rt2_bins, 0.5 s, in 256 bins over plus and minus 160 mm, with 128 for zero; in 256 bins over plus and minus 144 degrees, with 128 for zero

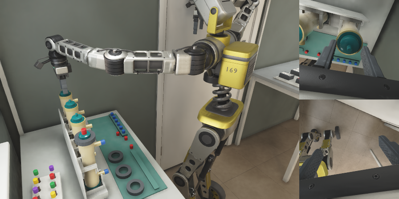R 275 -318 1226, 3 -7 -100, 13 -99 7, 110. L 555 475 1054, 0 0 -100, 90 -44 0, 49. Base. Camera -291 1003 1503, 50 -72 -48, -82 -58 1

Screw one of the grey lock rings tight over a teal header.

0 128 128 128 128 128 128 0 80 101 162 127 127 152 142 128 128 128
